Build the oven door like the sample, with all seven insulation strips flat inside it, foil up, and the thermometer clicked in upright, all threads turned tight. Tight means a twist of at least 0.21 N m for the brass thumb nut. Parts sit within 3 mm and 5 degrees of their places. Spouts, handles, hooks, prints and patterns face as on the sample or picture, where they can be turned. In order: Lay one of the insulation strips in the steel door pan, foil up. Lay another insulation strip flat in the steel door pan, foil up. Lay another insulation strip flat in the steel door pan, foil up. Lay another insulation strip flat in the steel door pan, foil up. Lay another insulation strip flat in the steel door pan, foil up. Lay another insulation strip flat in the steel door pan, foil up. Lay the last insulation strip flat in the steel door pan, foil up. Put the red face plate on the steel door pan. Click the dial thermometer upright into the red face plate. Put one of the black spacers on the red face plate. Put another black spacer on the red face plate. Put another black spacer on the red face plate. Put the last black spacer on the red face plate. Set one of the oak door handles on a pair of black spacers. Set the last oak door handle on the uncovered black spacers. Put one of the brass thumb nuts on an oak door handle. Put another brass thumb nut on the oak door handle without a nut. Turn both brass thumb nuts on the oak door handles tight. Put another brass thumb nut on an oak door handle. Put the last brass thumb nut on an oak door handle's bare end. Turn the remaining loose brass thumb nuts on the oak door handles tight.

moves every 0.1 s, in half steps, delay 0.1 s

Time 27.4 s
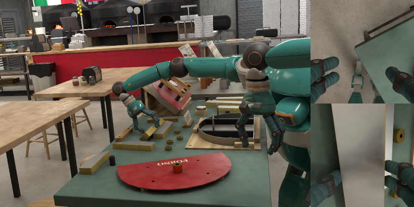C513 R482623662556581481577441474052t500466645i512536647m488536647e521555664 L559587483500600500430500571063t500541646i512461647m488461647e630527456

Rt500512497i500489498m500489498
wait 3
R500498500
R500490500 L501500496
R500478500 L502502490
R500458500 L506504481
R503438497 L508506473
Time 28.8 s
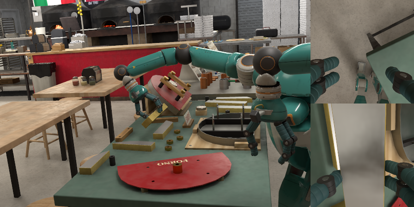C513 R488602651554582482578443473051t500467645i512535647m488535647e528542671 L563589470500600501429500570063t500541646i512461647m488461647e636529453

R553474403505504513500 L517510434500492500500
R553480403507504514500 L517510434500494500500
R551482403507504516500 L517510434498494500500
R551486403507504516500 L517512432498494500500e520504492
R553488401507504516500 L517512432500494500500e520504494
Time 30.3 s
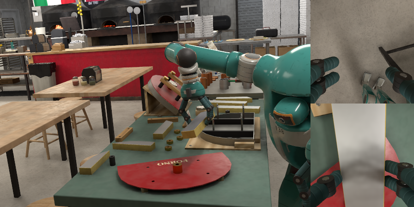C513 R531593570509600499590492456051t500467645i512535647m488535647e515537644 L577598417500600501418499557063t500541646i512461647m488461647e645538448

R553500403506504518500e476490363 L505502479
R551500403504504517500 L503502486
R548500404504504517500
R550504405505504515500
R550500405505504513500
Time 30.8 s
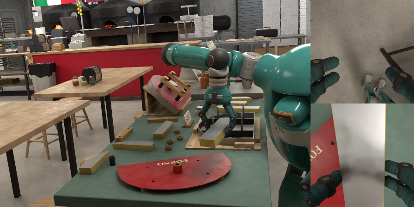C513 R545593543493600504588509453051t500467645i512535647m488535647e513535606 L578598414500600501418500557063t500541646i512461647m488461647e645538449

R549500409504502511500
R542500421
R533502436499500504500
R522500458
R514500474e514494476
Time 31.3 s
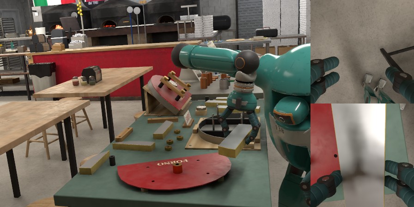C513 R555593525487599507587515452051t500467645i512535647m488535647e521534584 L578598414500600500418500557063t500541646i512461647m488461647e645538448

hold
hold
R500496500
hold
hold
B500500496
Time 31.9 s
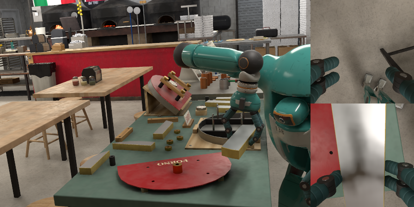C513 R556593522487599506587514452051t500467645i512535647m488535647e523533581 L578598414500600500418500557063t500541646i512461647m488461647e645538448

R500500500 B499499489
B499498481
B498498474
B498497466
B497497459
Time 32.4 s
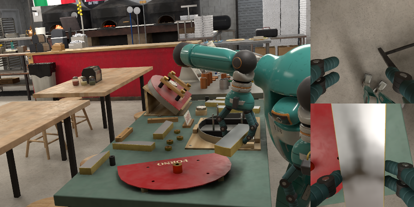C513 R551593530487599507583514445051t500467645i512535647m488535647e523534591 L564598421500600501422500563063t500541646i512461647m488461647e634539450

B497496452
B496496446
B496495441
B495495435
B495495431
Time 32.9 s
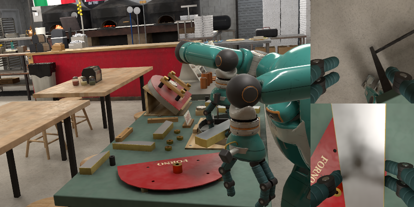C513 R542593553489599510569514429051t500467645i512535647m488535647e527534619 L532598443500600501437500578063t500541646i512461647m488461647e606539457

B495494427
B495494423
B494494420
B494494419
B494493417
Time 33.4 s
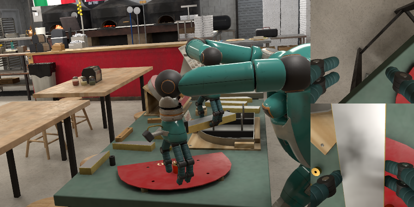C513 R538593587493599512546514412051t500467645i512535647m488535647e543534654 L497598485500600501463500593063t500541646i512461647m488461647e572539476

B494493416
B494494417
B494494418
B494494420
B494494422
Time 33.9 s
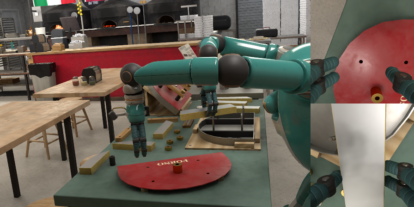C513 R544593620496599514519514403051t500467645i512535647m488535647e564534680 L475598533501600500490500600063t500541646i512461647m488461647e547539501

B495494425
B495494429
B495495433
B495495438
B496496444
